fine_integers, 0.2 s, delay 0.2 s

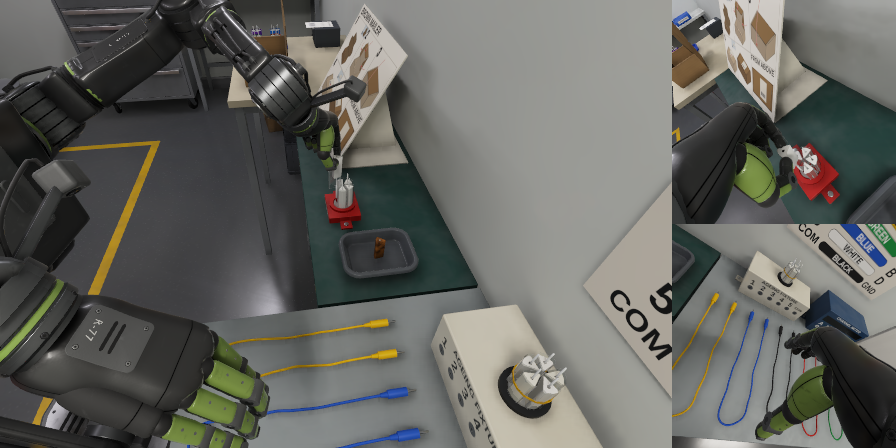R 456 -184 184, 0 0 -100, 100 0 0, 96, tips 15 -12 123, 21 106 124, 4 106 125, -13 107 122, -28 104 102. L 548 268 124, 26 -2 -96, -6 -100 0, 3, tips 17 -32 107, 18 -58 108, 7 -43 68, -10 -41 61, -21 -40 55. Base. Camera 594 -291 512, -6 71 -70, 100 8 0
45613,-18431,18366,-22209,-22192,24,9600,1495,-1202,12307,2112,10563,12425,395,10631,12533,-1255,10666,12163,-2815,10435,10224,54788,26828,12358,31016,-895,4146,338,1733,-3244,10711,1829,-5823,10787,684,-4341,6800,-1032,-4123,6072,-2122,-4021,5470,0,0,0

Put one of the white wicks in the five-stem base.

45604,-18444,18373,-22211,-22193,26,9600,1492,-1200,12307,2112,10562,12425,393,10631,12533,-1256,10666,12164,-2816,10434,10224,54768,26774,11791,31227,-1604,4959,24,1706,-3389,10639,1886,-5456,10602,680,-4341,6790,-1050,-4145,6070,-2066,-4018,5442,0,-2,-1
